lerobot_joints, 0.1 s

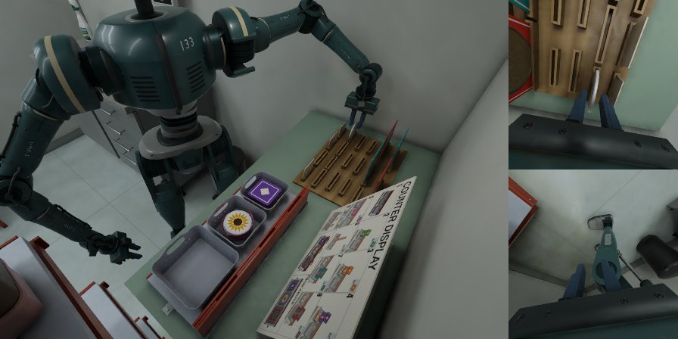R joints 17 51 -104 66 -29 12 -138, 114 -315 565, -7 41 -91, -100 2 8, 30. L joints 80 110 -111 86 -85 60 -90, 191 658 905, 0 0 -100, -91 -42 0, 24. Torso joints 478. Base. Camera 765 -76 1509, -64 30 -71, 45 89 -3
{"right_j1.pos": 16.5, "right_j2.pos": 50.7, "right_j3.pos": -103.6, "right_j4.pos": 66.4, "right_j5.pos": -28.9, "right_j6.pos": 11.8, "right_j7.pos": -138.3, "right_grip.pos": 27, "left_j1.pos": 80.5, "left_j2.pos": 109.7, "left_j3.pos": -111.2, "left_j4.pos": 86.4, "left_j5.pos": -84.5, "left_j6.pos": 60.1, "left_j7.pos": -90.1, "left_grip.pos": 22, "t1.pos": 478.4, "forward.pos": 0.0, "left.pos": 0.0, "turn_left.pos": 0.0}

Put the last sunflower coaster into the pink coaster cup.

{"right_j1.pos": 16.5, "right_j2.pos": 50.7, "right_j3.pos": -103.6, "right_j4.pos": 66.4, "right_j5.pos": -28.9, "right_j6.pos": 11.8, "right_j7.pos": -138.3, "right_grip.pos": 27, "left_j1.pos": 80.7, "left_j2.pos": 109.8, "left_j3.pos": -111.4, "left_j4.pos": 86.2, "left_j5.pos": -83.9, "left_j6.pos": 60.0, "left_j7.pos": -90.8, "left_grip.pos": 0, "t1.pos": 478.4, "forward.pos": 0.0, "left.pos": 0.0, "turn_left.pos": 0.0}
